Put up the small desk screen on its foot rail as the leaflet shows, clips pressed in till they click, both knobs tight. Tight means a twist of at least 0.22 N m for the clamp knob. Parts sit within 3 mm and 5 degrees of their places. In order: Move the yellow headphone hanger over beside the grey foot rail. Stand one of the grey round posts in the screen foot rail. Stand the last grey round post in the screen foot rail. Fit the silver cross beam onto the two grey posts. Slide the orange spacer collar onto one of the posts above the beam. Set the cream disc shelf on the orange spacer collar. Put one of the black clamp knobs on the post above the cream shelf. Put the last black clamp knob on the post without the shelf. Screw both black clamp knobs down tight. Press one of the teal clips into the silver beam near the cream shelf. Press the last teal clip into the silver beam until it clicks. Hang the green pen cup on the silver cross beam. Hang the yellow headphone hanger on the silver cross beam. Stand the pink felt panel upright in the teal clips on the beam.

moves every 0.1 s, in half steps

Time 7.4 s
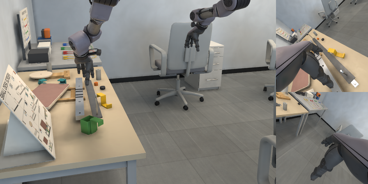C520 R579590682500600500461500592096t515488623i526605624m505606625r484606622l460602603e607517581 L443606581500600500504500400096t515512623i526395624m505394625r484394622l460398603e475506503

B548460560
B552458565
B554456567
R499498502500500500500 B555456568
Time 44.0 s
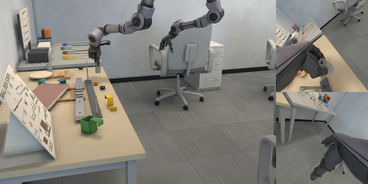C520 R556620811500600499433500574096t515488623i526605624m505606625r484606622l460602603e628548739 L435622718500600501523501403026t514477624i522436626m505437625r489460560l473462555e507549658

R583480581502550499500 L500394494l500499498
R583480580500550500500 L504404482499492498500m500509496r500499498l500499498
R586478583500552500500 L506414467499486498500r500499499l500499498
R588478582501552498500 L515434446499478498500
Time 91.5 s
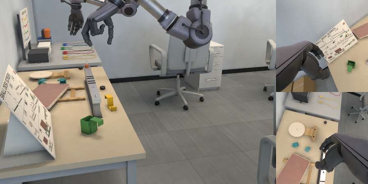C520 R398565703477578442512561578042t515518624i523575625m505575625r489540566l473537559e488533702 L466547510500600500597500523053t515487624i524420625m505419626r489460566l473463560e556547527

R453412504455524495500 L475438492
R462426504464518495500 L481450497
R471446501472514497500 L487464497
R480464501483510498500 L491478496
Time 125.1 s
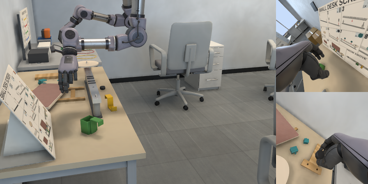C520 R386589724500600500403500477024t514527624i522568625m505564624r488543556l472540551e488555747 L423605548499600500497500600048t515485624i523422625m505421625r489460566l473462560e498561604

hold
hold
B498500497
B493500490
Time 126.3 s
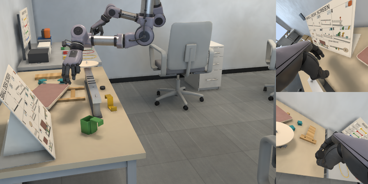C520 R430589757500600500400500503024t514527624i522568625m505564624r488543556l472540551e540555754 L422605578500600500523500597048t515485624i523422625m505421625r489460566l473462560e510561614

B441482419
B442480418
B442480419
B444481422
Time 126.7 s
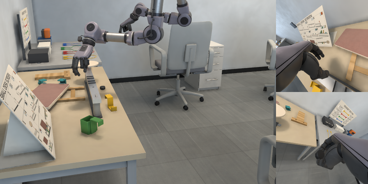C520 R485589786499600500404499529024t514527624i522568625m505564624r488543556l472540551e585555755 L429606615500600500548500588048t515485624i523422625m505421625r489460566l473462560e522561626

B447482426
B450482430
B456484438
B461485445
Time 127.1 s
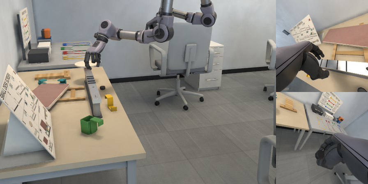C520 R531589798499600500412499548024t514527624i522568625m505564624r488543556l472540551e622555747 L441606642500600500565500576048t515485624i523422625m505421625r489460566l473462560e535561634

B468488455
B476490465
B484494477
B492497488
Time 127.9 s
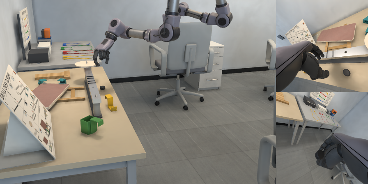C520 R557589800500600500418500558024t514527624i522568625m505564624r488543556l472540551e641555739 L450605656500600500573500568048t515485624i523422625m505421625r489460566l473462560e542561637

hold
hold
L498506507
Rt504519494m500493498l500501500 L496516518
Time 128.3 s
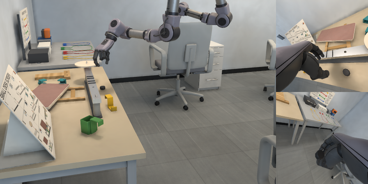C520 R557589800500600500418500558024t515527624i522568625m505564624r488543556l472540551e641555739 L450606656500600500573500568048t515485624i523422625m505421625r489460566l473462560e542561637

L494530531500502500500
L492546539500504500500
L488566540
L491582537500502500500
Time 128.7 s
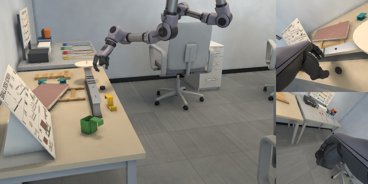C520 R557589800500600500418500558024t516527624i522568625m505564625r488543556l472541551e641555739 L448618664500600500574500567048t515485624i523422625m505421625r489460566l473462560e540560644

L494592526
Rt502518495i499487496 L497596513
L499588502
L500576500
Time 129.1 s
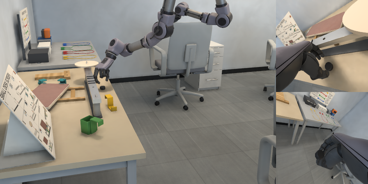C520 R557589800500600500418500558024t515527624i522568625m505564625r488543556l472541551e641555739 L447637667500600500575500567048t515485624i523422625m505421625r489460566l473462560e534559649

L500556500
L499540498
L499524498
L500512500
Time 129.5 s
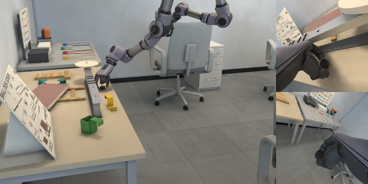C520 R557589800500600500418500558024t515527624i522568625m505564625r488543556l472541551e641555739 L447645667500600500575500567048t515485624i523422625m505421625r489460566l473462560e530558651

L500504500
hold
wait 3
L500504500500502500500t500496500i500503500m500504500
L500506500t500495500i500505500m500505500
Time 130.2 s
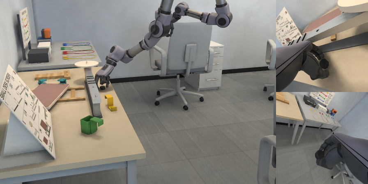C520 R557589800500600500418500558024t515527624i522568625m505564625r488543556l472541551e641555739 L447645667500600500575500566047t515484624i523422625m505422625r489460566l473462560e530558651

Lt500495500m500505500
Lt500496500i500505500m500505500
Rt501519495m500494498 Lt500496500i500505500m500505500
Lt500496500i500505500m500505500
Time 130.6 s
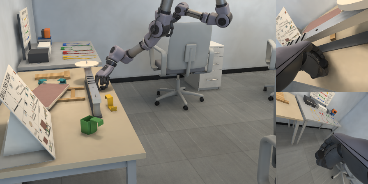C520 R557589800500600500418500558024t515527624i522567625m505564625r488543556l472541551e641555739 L447646667500600500575500566034t515478624i523429625m505429625r489460566l473462560e530558651

Lt500496500i500505500m500505500
Lt500496500i500505500m500505500
Lt500499500i500502500m500505500
Lm500501500
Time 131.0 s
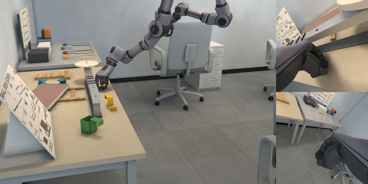C520 R557589800500600500418500558024t514527624i522567625m505564625r488543556l472541551e641555739 L447645667500600500575500566028t515477625i522433626m505435626r489460566l473462560e530558651

Lt501491498i500504499m500503498r500500499l500500499
Lt501483496i499508498m500506497r500500497l500500497
Lt502479494i499510497m500509496
R498502501500494500500 L500492500r500500497l500500497
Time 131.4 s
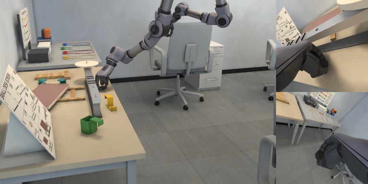C520 R557589800500600500418500557024t514527624i522567625m505564625r488543556l472541551e641555739 L447645667500600500575500566025t515474624i522433625m505435625r489460564l473462557e530558651

R494504500500488500500 L500482500t502480495i499511497m500509497r500500497l500500498
R490506501500478500500t504519495 L501468502r500500497l500500498
R484508500500466500500 L500452500r500500497l500500498
R478510502500454500500 L500432500
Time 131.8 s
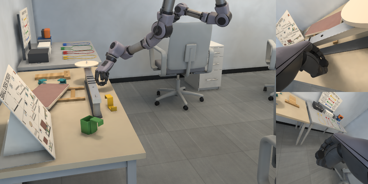C520 R554591800501600500408500540024t515527624i522567625m505564625r488543556l472541551e642555744 L447637667500600500575500566025t515474624i522433625m505435625r489460560l473462554e533559649

R475514500500446500500 L500420500r500499497l500499498
R471516499500438500500 L498406501
R469516500498436501500 L499404502500502500500
R469514500498436501500 L502410508500508500500t502481494r500499498l500499498
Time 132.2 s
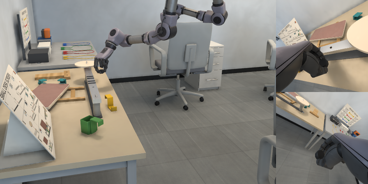C520 R548594800501600500400501496024t515527624i522567625m505564625r488543556l472541551e637553754 L447618667499600500576500565025t515474624i522433625m505435625r488459557l473461553e539560646

R469514502500436500500 L507424511499514498500
R469516500500438500500 L510440516498522499500
R469516500498438501500 L514454521498530501500
R469516500498436501500 L520474528500540500500
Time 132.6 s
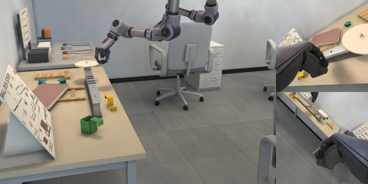C520 R541598800500600500412500452024t515527624i522567625m505564625r488543556l472541551e624554761 L450606671500600499587501550025t515474624i522433625m505435625r488458556l472461551e544560647

R469516500500434500500 L524488535502548499500
R469516500500436500500 L522494538500552500500
R469516500500438500500 L524498537500554500500
R469516502500438500500 L524500537502552499500
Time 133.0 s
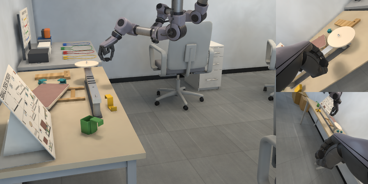C520 R535602800500600500444500417024t515527624i522567625m505564625r488543556l472541551e604552765 L455605679500600499599500514025t515474624i522433625m505435625r488458556l472461551e552560646

R471514501500442500500 L521500532502546499500
R475512500502450499500 L518500528502538499500
R481510499501460498500 L514500523502530499500
R487506499499472498500 L512500513502522499500
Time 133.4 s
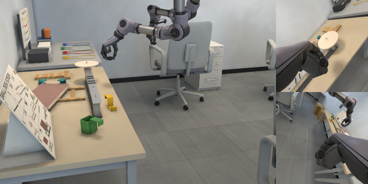C520 R530604800500600500475500403024t515527624i522567625m505564625r488543556l472541551e587548766 L459604684500600500599500488025t515474624i522433625m505435625r488458556l472461551e556560646

R492502500500482500500 L506500507500514500500
R496502501 L503500503
R498502501502498499500
L500500500502500499500
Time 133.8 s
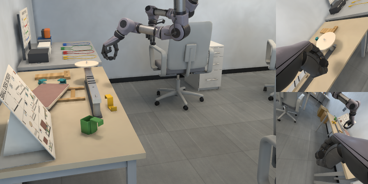C520 R529604800500600500481500402024t515527624i522567625m505564625r488543556l472541551e583546766 L459605685500600500599500484025t515474624i522433625m505435625r488458556l472461551e557560646

hold
hold
B501500501
B502502506
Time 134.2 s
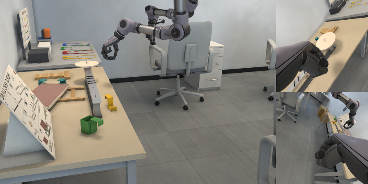C520 R529604800500600500481500402024t515527624i522567625m505564625r488543556l472541551e583546766 L459605685500600500599500484025t515474624i522433625m505435625r488458556l472461551e556560646

B505504516
B509507528
B512510540
B515514550
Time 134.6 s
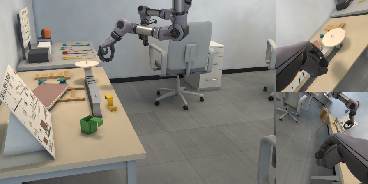C520 R516604796500600500488500401024t515527624i522567625m505564625r488543556l472541551e572546765 L455605675500600500600500491025t515474624i522433625m505435625r488458556l472461551e555560643

B518517560
B521518568
B522519573
B523521576
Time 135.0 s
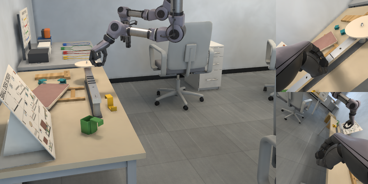C520 R483604777500600500507500400024t515527624i522567625m505564625r488543556l472541551e544546759 L446604647500600500599500510025t515474624i522433625m505435625r488458556l472461551e551560635

B523522578
B524522580
B524522580
B522520575
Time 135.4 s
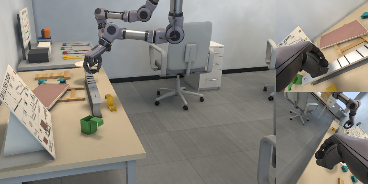C520 R449604748500600500530500405024t515527624i522567625m505564625r488543556l472541551e513546744 L443604613500600500594500533025t515474624i522433625m505435625r488458556l472461551e548560625

B521519571
R504500501 B519518565
B517515556
L501500502 B514512546
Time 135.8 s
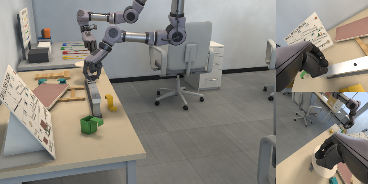C520 R426604715500600500549500413024t515527624i522567625m505564625r488543556l472541551e491546726 L448604582500600500585500552025t515474624i522433625m505435625r488458556l472461551e547560616

B511509537
B507506524
B504503512
hold
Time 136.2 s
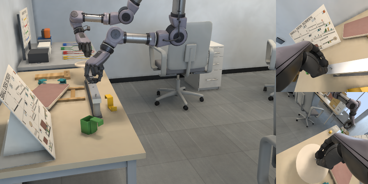C520 R420604704500600500555500416024t515527624i522567625m505564625r488543556l472541551e482546718 L451604573500600500582500557025t515474624i522433625m505435625r488458556l472461551e548560613

hold
hold
hold
hold
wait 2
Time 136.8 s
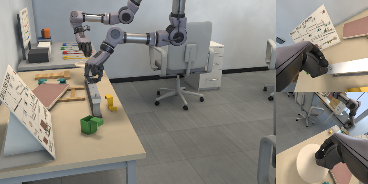C520 R420604705500600500554500416024t515527624i522567625m505564625r488543556l472541551e482546718 L451604573500600500582500557025t515474624i522433625m505435625r488458556l472461551e548560613

R499502498 L499506498
R499504496 L501514498
R497506495 L501522496
R497508495 L501528496500498500500
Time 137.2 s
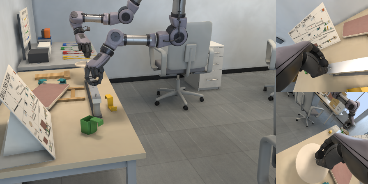C520 R420605704500600500554500416024t515527624i522567625m505564625r488543556l472541551e482546717 L451608573500600500582500557024t515474624i522433625m505435625r488458556l472461551e548560612

R497508495500498500500 L501530496
R499506496 L501528496
R499506496 L501522496
R499506496 L501516498
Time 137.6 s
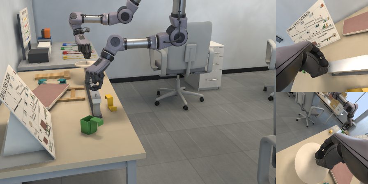C520 R420607703500600500555500417024t515527624i522567625m505564625r488543556l472541551e481545716 L451613572500600500582500558025t515474624i522433625m505435625r488458556l472461551e548561611

L500508500
L500504500
R500500500
hold
hold
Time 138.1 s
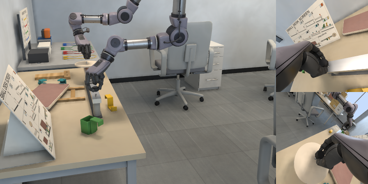C520 R419607703500600500555500417024t515527624i522567625m505564625r488543556l472541551e481545716 L451614572500600500582500558025t515474624i522433625m505435625r488458556l472461551e548561611

R498506499 L500506500
R498512499501500498500 L500512500
R498518499 L500518500501498502500
R496520499 L502520501
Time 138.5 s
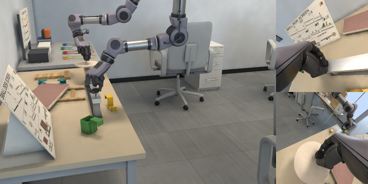C520 R419610703501600501555500417024t515527624i522567625m505564625r488543556l472541551e479544715 L451617572499600500581500558025t515474624i522433625m505435625r488458556l472461551e548561610

R498520501 L502520501
R500516500 L500516500
R500512500 L500514500
R500506500 L500508500
